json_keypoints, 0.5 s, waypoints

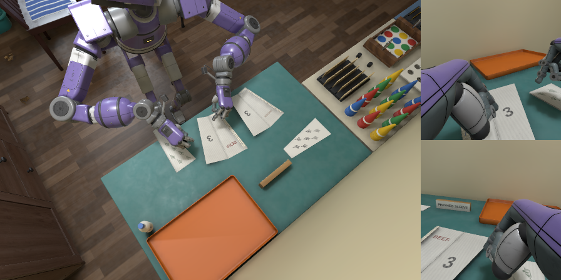R 567 -41 79, 26 53 -81, 95 0 31, 0, tips 21 44 80, 17 48 125, 6 44 75, -10 40 66. L 523 91 79, 26 -53 -81, -95 1 -31, 0, tips 21 -44 80, 18 -47 124, 7 -44 74, -10 -40 66. Base. Camera 922 -144 1021, -32 17 -93, 46 89 1
{"right": {"points": [535.6, -104.3, 176.0, 557.5, -40.9, 76.0, 576.5, -40.9, 82.1], "thumb": [21.3, 44.0, 80.3], "index": [17.2, 47.9, 124.6], "middle": [5.8, 44.0, 74.8], "ring": [-10.0, 40.4, 66.1]}, "left": {"points": [491.8, 154.4, 175.6, 513.2, 90.8, 75.6, 532.2, 90.7, 81.7], "thumb": [21.3, -43.7, 80.4], "index": [17.6, -47.2, 124.4], "middle": [6.6, -43.5, 74.2], "ring": [-9.8, -39.9, 66.1]}, "base": [0.0, 0.0, 0.000]}

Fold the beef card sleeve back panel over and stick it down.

{"right": {"points": [535.4, -104.6, 176.1, 557.3, -41.2, 76.1, 576.3, -41.2, 82.2], "thumb": [21.3, 44.1, 80.3], "index": [16.3, 47.0, 124.3], "middle": [5.8, 43.7, 75.0], "ring": [-9.8, 40.2, 66.8]}, "left": {"points": [491.6, 154.1, 175.7, 513.0, 90.5, 75.7, 532.0, 90.4, 81.9], "thumb": [21.7, -44.4, 80.7], "index": [16.6, -48.1, 124.3], "middle": [6.6, -43.5, 74.1], "ring": [-9.9, -40.0, 66.3]}, "base": [-10.4, 71.5, 0.002]}
